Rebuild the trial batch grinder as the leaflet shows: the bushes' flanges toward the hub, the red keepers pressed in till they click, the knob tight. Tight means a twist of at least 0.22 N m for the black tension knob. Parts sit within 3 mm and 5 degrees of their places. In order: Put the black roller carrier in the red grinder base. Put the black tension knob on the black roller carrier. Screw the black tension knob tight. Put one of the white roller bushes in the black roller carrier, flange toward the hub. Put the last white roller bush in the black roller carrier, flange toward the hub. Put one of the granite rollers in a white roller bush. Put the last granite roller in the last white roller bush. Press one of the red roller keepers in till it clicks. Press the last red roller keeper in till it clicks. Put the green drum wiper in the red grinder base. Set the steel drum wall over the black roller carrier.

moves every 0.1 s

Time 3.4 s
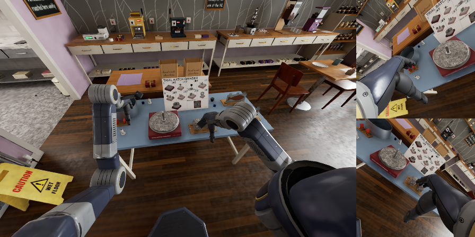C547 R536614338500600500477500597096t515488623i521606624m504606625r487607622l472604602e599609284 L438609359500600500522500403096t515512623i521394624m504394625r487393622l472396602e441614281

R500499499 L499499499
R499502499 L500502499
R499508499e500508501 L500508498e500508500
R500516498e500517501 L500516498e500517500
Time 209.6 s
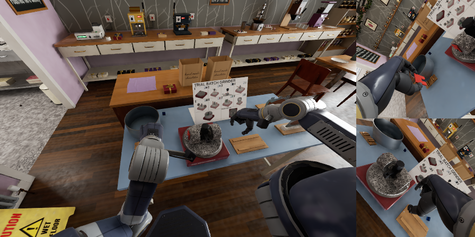C547 R574612341500600500445500584032t515515624i515579625m506543575r490540566l479539560e626564252 L478601315476594525502526403016t515474624i515432625m507455563r490458556l478459551e466628256

B502478506
B502471508
B503465509
B503459511
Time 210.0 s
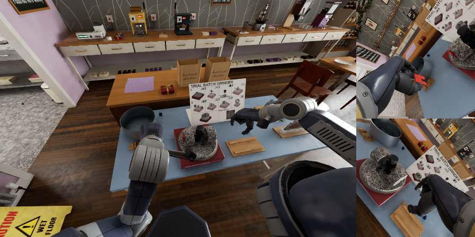C547 R574612341500600500445500584032t515515624i515579625m506543575r490540566l479539560e626564252 L478601315476594525501526403016t515474624i515432625m507455563r490458556l478459551e466628256

B504454512
B504450513
B504446514
B505443516
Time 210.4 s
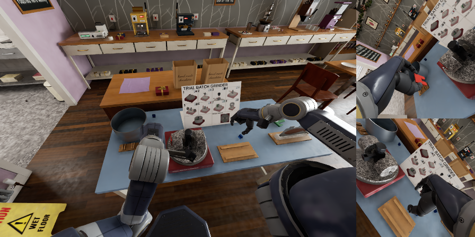C547 R574612341500600500445500584032t515515624i515579625m506543575r490540566l479539560e626564251 L478601315476594525501526403016t515474624i515432625m507455563r490458556l478459551e465628255

B505441516
B505440516
B505440516
B506440516
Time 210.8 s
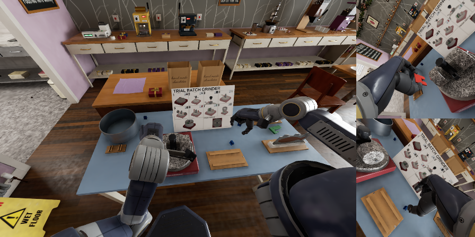C547 R573612341500600500445500584032t515515624i515579625m506543575r490540566l479539560e625564251 L478601315476594525501526403016t515474624i515432625m507455563r490458556l478459551e465628255

B505441516
B505443516
B505446515
B504450513
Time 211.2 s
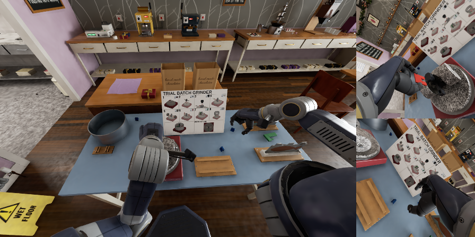C547 R573612341500600500445500584032t515515624i515579625m506543575r490540566l479539560e625564251 L478601315476594525501526403016t515474624i515432625m507455563r490458556l478459551e464628255

B503454512
B503459511
B503465509
B503471508
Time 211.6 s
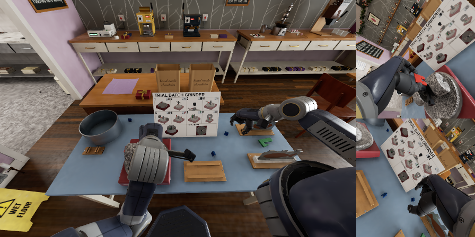C547 R573612341500600500445500584032t515515624i515579625m506543575r490540566l479539560e624564251 L477601315476594525501526403016t515474624i515432625m507455563r490458556l478459551e464628255

B502478506
B501485504
B501492502
hold
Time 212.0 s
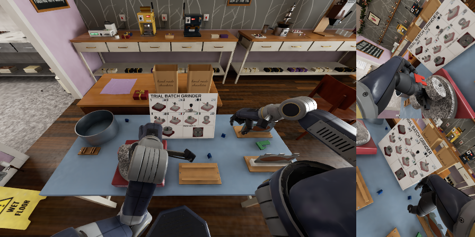C547 R573612341500600500445500584032t515515624i515579625m506543575r490540566l479539560e624564251 L477601315476594525501526403016t515474624i515432625m507455563r490458556l478459551e464629255

hold
hold
hold
hold
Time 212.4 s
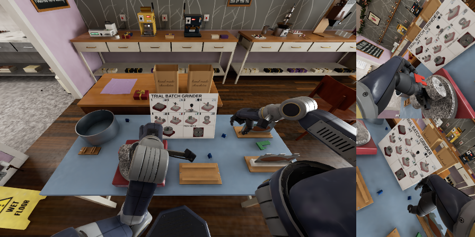C547 R573612341500600500445500584032t515515624i515579625m506543575r490540566l479539560e626564251 L478601315476594525501526403016t515474624i515432625m507455563r490458556l478459551e465628255

hold
hold
hold
L499509503
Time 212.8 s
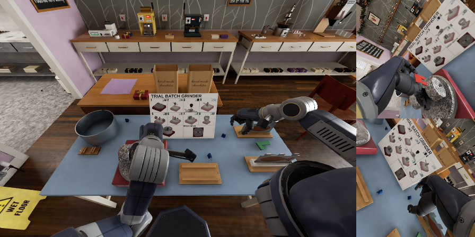C547 R573612341500600500445500584032t515515624i515579625m506543575r490540566l479539560e625564251 L478601315476594525501526403016t515474624i515432625m507455563r490458556l478459551e465628255

L500521507
L500532509500501500500
L499537509
L498533505
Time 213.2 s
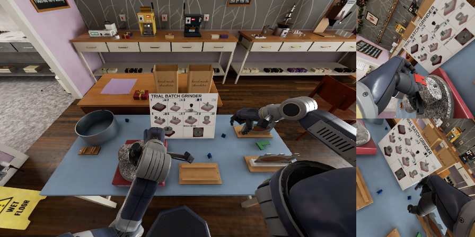C547 R573612341500600500445500584032t515515624i515579625m506543575r490540566l479539560e625564251 L478614319476594525501525403016t515474624i515432625m507455563r490458556l478459551e457633246

L497526501500500500500
L498514499
hold
hold
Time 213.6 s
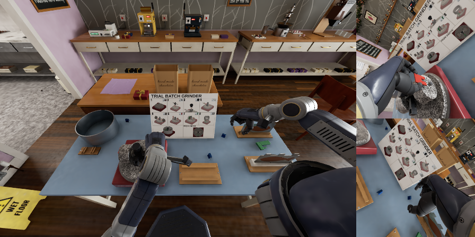C547 R573612341500600500445500584032t515515624i515579625m506543575r490540566l479539560e625564251 L478621320476594524501525403016t515474624i515432625m507455563r490458556l478459551e454634240

hold
L499501499499500500500
L498503499497500501500
L497506500495500502500
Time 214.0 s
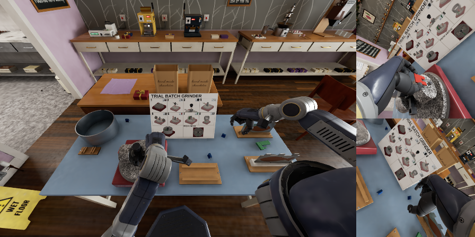C547 R573612341500600500445500584032t515515624i515579625m506543575r490540566l479539560e625564251 L477622320475594521500522403016t515474624i515432625m507455563r490458556l478459551e454634241

L497508501493500502500
L498508500
L498508499
L498508498
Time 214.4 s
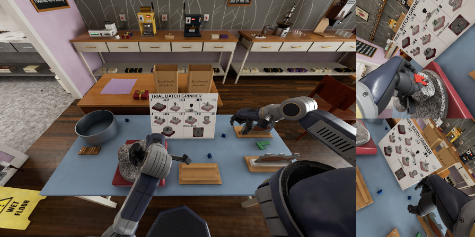C547 R573612341500600500445500584032t515515624i515579625m506543575r490540566l479539560e625564251 L477626320474595516500517401016t515474624i515432625m507455563r490458556l478459551e454634241

L498507498
L499506499
L499504499
hold
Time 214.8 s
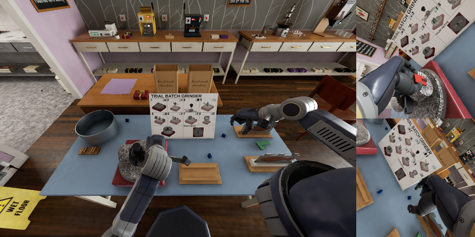C547 R573612341500600500445500584032t515515624i515579625m506543575r490540566l479539560e625564251 L477628320474595516500517401016t515474624i515432625m507455563r490458556l478459551e453634239

hold
hold
hold
hold
hold
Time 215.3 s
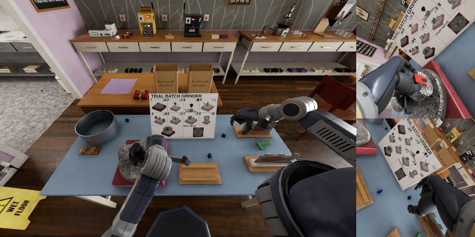C547 R573612341500600500445500584032t515515624i515579625m506543575r490540566l479539560e625564251 L476628320474595517500517401016t515474624i515432625m507455563r490458556l478459551e453634239

L499502499
L499504499
L499505499
L499504499
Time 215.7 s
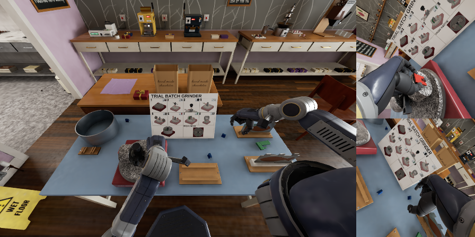C547 R573612341500600500445500584032t515515624i515579625m506543575r490540566l479539560e625564251 L476630320474595517500517401016t515474624i515432625m507455563r490458556l478459551e452634238

L499502499
Lt501487497i502511498r500499500
Lt500496499i500504499
Lt500501500i500499500r500501500
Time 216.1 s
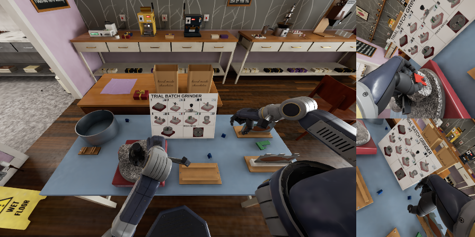C547 R573612341500600500445500584032t515515624i515579625m506543575r490540566l479539560e625564251 L476630320474595517500517401016t515474624i515432625m507455563r490457556l478459551e452634238

Lt500502500i500498500r500501500
Lt500504500i500498500
Lt500505500i500497500
Lt500507500i500495500m500501505r500500503l500500503
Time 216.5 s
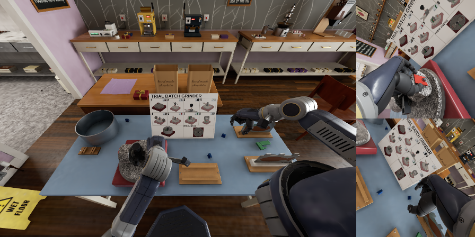C547 R573612341500600500445500584032t515515624i515579625m506543575r490540566l479539560e625564251 L476631320474595516500517401021t516478624i515429625m507455563r490458556l478459551e452634238

Lt499507500m500502507r500501504l500501503
Lt499503500m500502507r500501507l501502506
Lm500500506l500501503
L499499499499500499500r500500504l500500503
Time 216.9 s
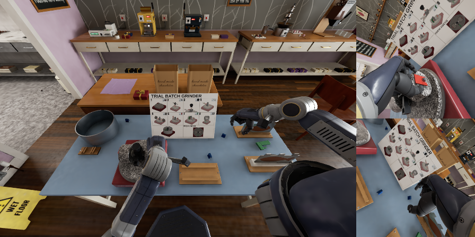C547 R573612341500600500445500584032t515515624i515579625m506543575r490540566l479539560e625564251 L476630320474595517500517401027t515483624i515424625m507457571r491460563l478460556e452634238

L499496499497499498500m500499503l500500502
L498492500495498497500r500500502
L498488501493497495500l501501502
L499486502491497494500
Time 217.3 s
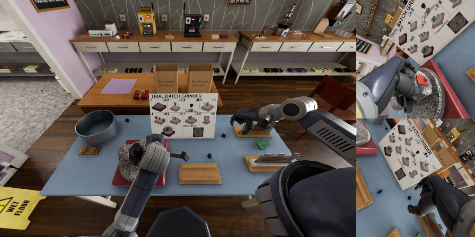C547 R573612341500600500445500584032t515515624i515579625m506543575r490540566l479539560e625564251 L476627320478597509504510401028t515483624i515424625m507456574r491459566l479461559e455633244

L498487501491497495500
L498490500493498496500
L499494499497499497500
hold
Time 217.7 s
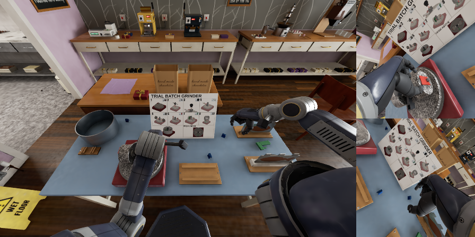C547 R573612341500600500445500584032t515515624i515579625m506543575r490540566l479539560e625564251 L476623320485599499507500400028t515483624i515424625m507456574r491459566l479461559e460631251

hold
hold
Lt500496500i500504500
Lt500495500
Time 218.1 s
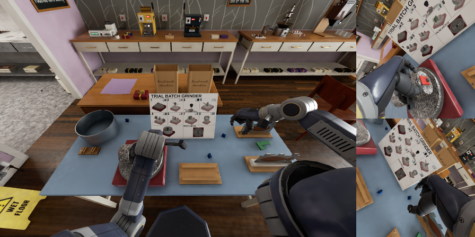C547 R573612341500600500445500584032t515515624i515579625m506543575r490540566l479539560e625564251 L476623320485599499507500400025t515481624i515426625m507456574r491459566l479461559e460631251

Lt500495500i500504500
Lt500496500i500504500
Lt500497500i500504500
Lt500496500i500504500
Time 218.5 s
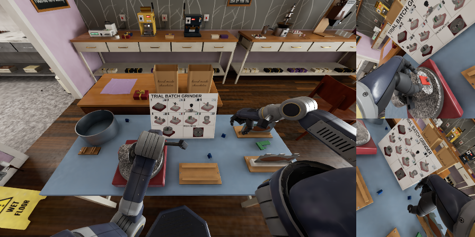C547 R573612341500600500445500584032t515515624i515579625m506543575r490540566l479539560e625564251 L476623320485599499507500400018t515477624i515431625m507456574r491459566l479461559e460631251

Lt500496500i500504500
Lt500496500i500504500
Lt500496500i500505500
Lt500496500i500505500
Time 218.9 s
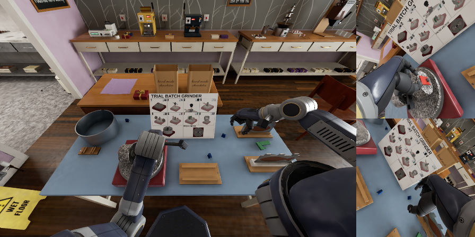C547 R573612341500600500445500584032t515515624i515579625m506543575r490540566l479539560e625564251 L476623320485599499507500400010t515472624i516436625m507456574r491459566l479461559e460631251

Lt500496500i500505500
Lt500496500i500505500
Lt500496500i501505500
Lt500496500
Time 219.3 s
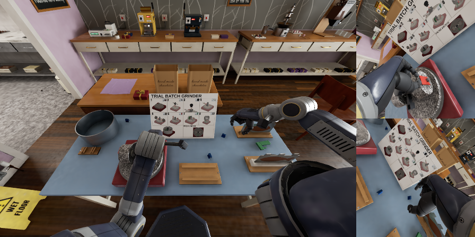C547 R573612341500600500445500584032t515515624i515579625m506543575r490540566l479539560e625564251 L476623320485599499507500400002t515467624i516443626m507456574r491459566l479461559e460631251

Lt499496500i500502500
Lt500499500
Lt500496498i500506498m500500499r499500499l500500499
Lt500498500i500501500m499500500r499500500l500499500
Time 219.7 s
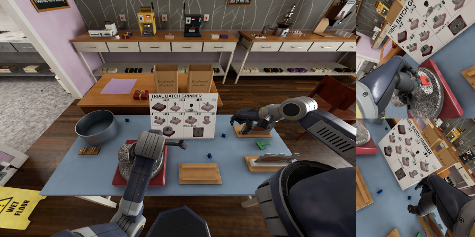C547 R573612341500600500445500584032t515515624i515579625m506543575r490540566l479539560e625564251 L476623320485599499507500400000t515463623i516447625m507456574r490460565l479461559e460631251

Lt500496499i500504499
L499502499t501491498i502508497m500500497r500500498l500500498
L499505499t500500501i500498501m500500501r500500501l500501500
L499507499i499496501m500500501r500500501
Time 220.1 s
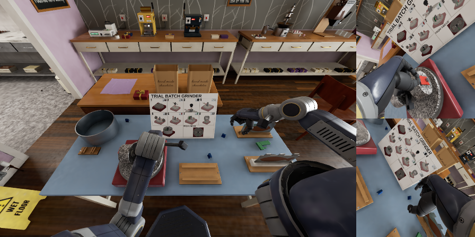C547 R573612341500600500445500584032t515515624i515579625m506543575r490540566l479539560e625564251 L476625320485599499507500400000t515461624i517446625m506457573r490460565l478461559e459631251

L498508499m500500502
L498508499t500501500
L498507499
L497509499
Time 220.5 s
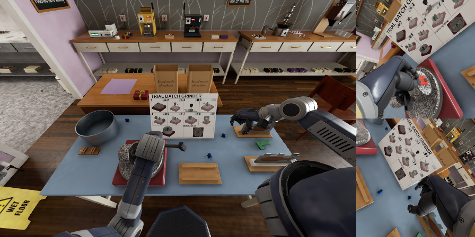C547 R573612341500600500445500584032t515515624i515579625m506543575r490540566l479539560e625564252 L476627321485599500507501400000t515462624i516445625m506456574r490460566l478461559e458632249

L497509499i500499500
L497509499
Li500498501
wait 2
L498498499
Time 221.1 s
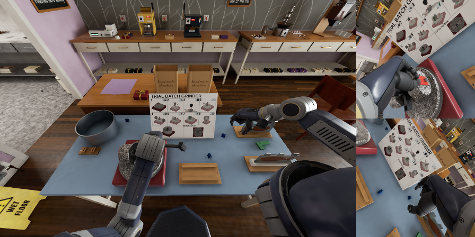C547 R573612341500600500445500584032t515515624i515579625m506543575r490540566l479539560e625564252 L476627321485599500507501400000t515462624i516445625m506456574r490460566l478461559e458632249

L499489499i499497501
L500489500
L500494498500501500500i500500499
Li500501499
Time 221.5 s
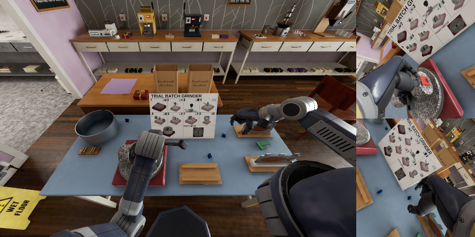C547 R573612341500600500445500584032t515515624i515579625m506543575r490540566l479539560e625564251 L476623320485599499506500400000t515462624i516444625m506456574r490460566l478461559e460631251

hold
R500500499 L500499499
R505504500500502499500 L500494499
R511508501501504498500t500498500i500501500 L498487498t500502500i500498500
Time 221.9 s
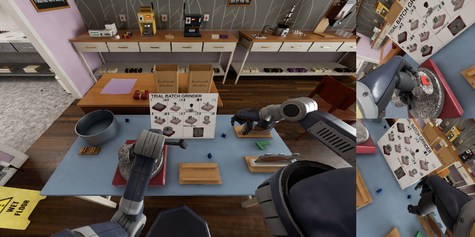C547 R575613341501600500447500585032t515514624i515579625m506543575r490540566l479539560e625564251 L477622320485599499506500400000t515462624i516444625m506456574r490460566l478461559e460630252

R522515502502507496500 L487477496501500499500
R531522503503510494500t500498500i500502500 L473471493501501499500t500505500i499495500
R535526503503512494500e499506489 L460478489500502498500e499497509
R536527504503513493500t500498500i500503500 L451490488500503497500t500504500i499496500e498501499
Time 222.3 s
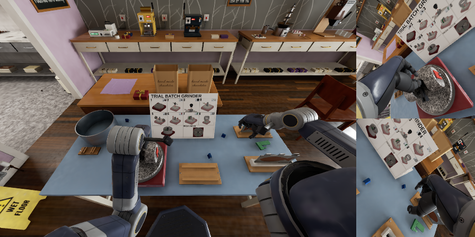C547 R589624343509600503461500592035t515512624i515581625m506543575r490540566l479539560e624567246 L463612317487599500504500400004t515467624i516440625m506456575r490460566l478461559e461628258

R535526504502513493500i500502500 L448498487500503498500t500504500i499496500e500502495
R535525504502512493500t500497500i500502500 L449500488500503498500e508499499
R533523504502511493500 L453499489500503498500t500505500i499495500e519493506
R530521504502511493500i500501500 L458498490500502499500i500496500e531484516
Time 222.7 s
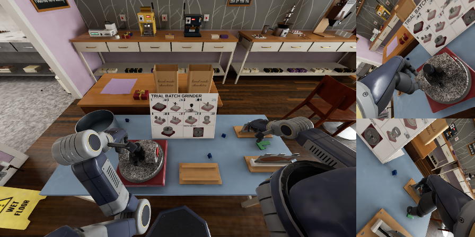C547 R605635346520598503478501598039t514510624i515584625m506543575r490540566l479539560e624571245 L442611312491600501499501400011t515472624i515435625m506456575r490460566l478461559e465628258

R528521504501511493500t500498500i500502500 L458499490500502499500t500505500i500494500e539473528
R531523504501512493500 L454500489499502499500e541456545
R534525505501513492500t500498500i500503500 L450501487499503499500t501504500i500495500e530440561
R535526505501514491500i500502500 L449502486499503498500t501504500i500496500e507431567
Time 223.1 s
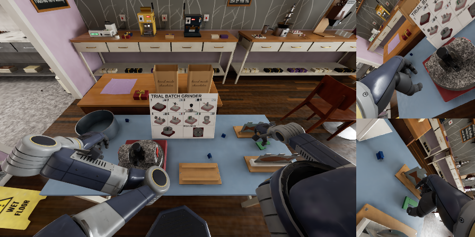C547 R620646348530595500497501600042t515508624i515586626m506543575r490540566l479539560e622578247 L422612307494600501495501400019t515476624i515429625m506456575r490460566l478461559e479609277

R535527505500514491500t500498500i500502500 L447501486499503498500t500505500i500495500e481431563
R534527505500514492500 L446499487499503498500t500505500e461437553
R529526504500512493500t500498500i500501500 L446499487499503499500t500505500i500496500e447449538
R516521502500508494500 L449499487499503499500t500504500i500496500e445462525
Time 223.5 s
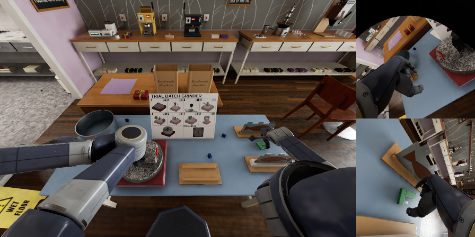C547 R634658350540591492517501599045t515506624i515588626m506543575r490540566l479539560e620588252 L400612302498600500491500400027t515482624i515424625m506456574r490460566l478461559e464582300

R505515500501505496500 L455499488500503499500t500504500i500496500e449470515
R500507499 L469499491500502499500e465481507
L483499494e481490502
L493499497500501500500
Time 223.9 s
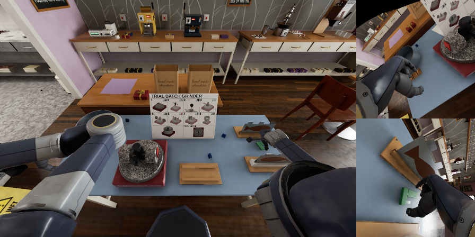C547 R635661351542591492520500598045t515505624i515588626m506543575r490540566l479539560e618592254 L388612299500600500488500401032t515485624i515421625m506456574r490460566l478461559e448573304

hold
hold
hold
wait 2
L499501499
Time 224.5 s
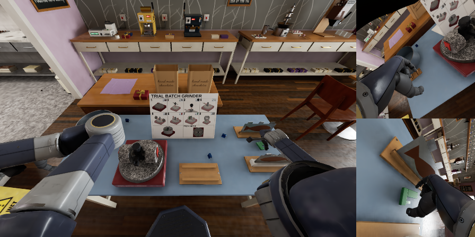C547 R635661351542591492520500598045t515505624i515588626m506543575r490540566l479539560e618592253 L388612299500600500488500401032t515485624i515421625m506456574r490460566l478461559e447573304

hold
hold
R500500499
R500507499
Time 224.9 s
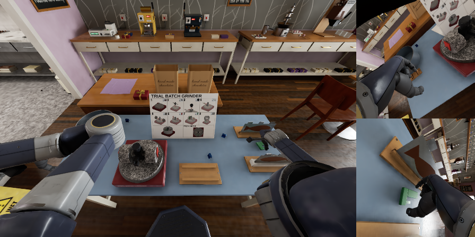C547 R635661351542591492520500598045t515505624i515588626m506543575r490540566l479539560e618593253 L388612299500600500488500401032t515485624i515421625m506456574r490460566l478461559e447573304

R499514499499500500500
R499516499 L500500499
R500514499500500500500
R499508499
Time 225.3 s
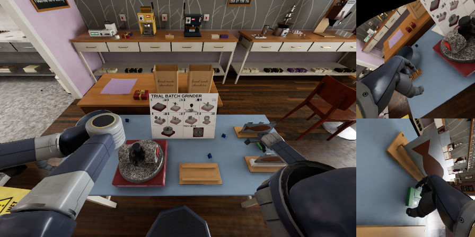C547 R635668351541591491520500598045t515505624i514587625m506543575r490540566l479539560e616596255 L388612299500600500488500401032t515485624i515421625m506456574r490460566l478461559e447573304

hold
R500501498t500505500i501495500
Ri501496500
Rt501505500i501495500
Rt501505500i501495500
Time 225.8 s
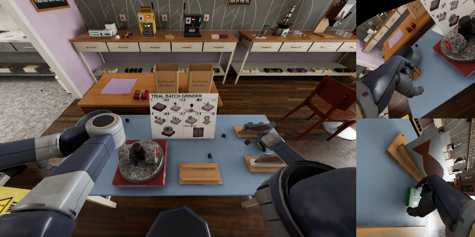C547 R635668351541591492520500598040t514510624i514585625m506543575r490540566l479539560e616596255 L388612299500600500488500401032t515485624i515421625m506456574r490460566l478461559e447573304

Ri501495500
Rt501505500i501494500
hold
Rt501504500i501494500
Ri501495500
Rt501511499i501487499m500500497r500500498l500500498
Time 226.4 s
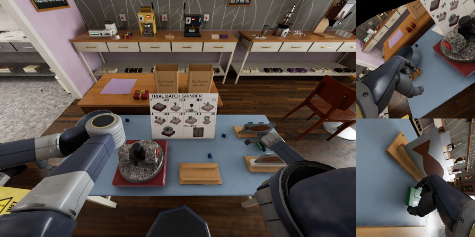C547 R635668351542591492520500598037t514512624i515583625m506543575r490540566l479539560e616596255 L388612299500600500488500401032t515485624i515421625m506456574r490460566l478461559e447573304

Rt502520498i502479498r500500497
Rt502521497i502478497m500500497l501500497
Rt503523497i503477497m500500497r500500497
Rt502523496i503477496m500500497r500500497l501501497
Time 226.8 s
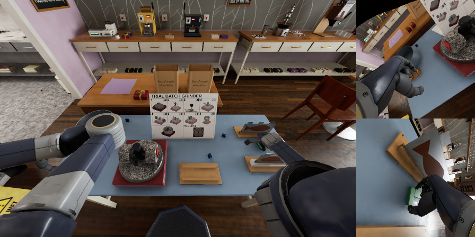C547 R635668351542591492520500598034t514514624i514581625m506544570r491540562l479539557e616596255 L388612299500600500488500401032t515485624i515421625m506456574r490460566l478461559e447573304

Rm500500497
Rm500500497r500500497l500500498
Rm500500497l500500498
R500498499m500500497r499500497l500500498
R500493499
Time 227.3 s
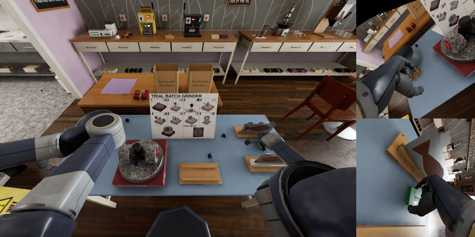C547 R635668351541591491520500598033t514514624i515581625m506544566r490540559l479540553e616596255 L388612299500600500488500401032t515485624i515421625m506456574r490460566l478461559e447573304

R498481498500498501500m500501498r500501498l500501498
R496468496499495502500
R492460494498491504500
R487457492496487507500m500501499r499501499l500501499e516457492
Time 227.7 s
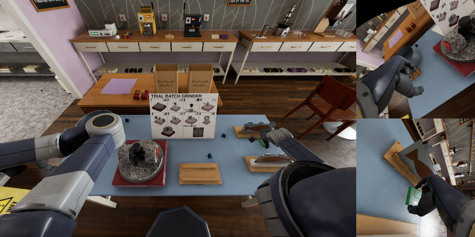C547 R633656349539592493512502599034t515514624i515581625m506545564r491541557l479541551e620588251 L388612299500600500488500401032t515485624i515421625m506456574r490460566l478461559e447573304

R485456491495484508500e514453492
R485457491495483508500e510456492 L499500499
R485457491496483509500r500502499e506463492
R485457492496483509500
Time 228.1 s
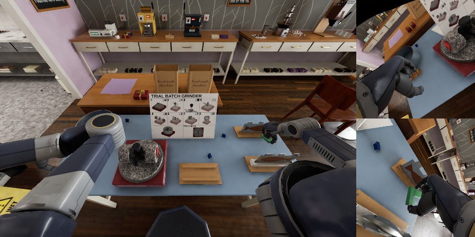C547 R627637346530595495486509599034t515514624i515581625m506545563r490542556l478541551e625569247 L388612299500600500488500401032t515485624i515421625m506456574r490460566l478461559e447573304

R485457492496483509500
R484458491495483509500
R484461491495483508500
R483467491494483508500e502488507
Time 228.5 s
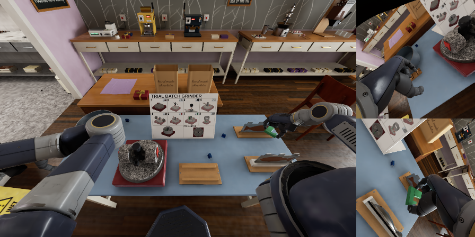C547 R620620342519598494460513591034t515514624i515581625m506545563r490543555l478542551e625563245 L388612299500600500488500401032t515485624i515421625m506456574r490460566l478461559e447573304

R481473491493483507500
R480478490493483506500
R479484489492483505500
R478488489492483505500
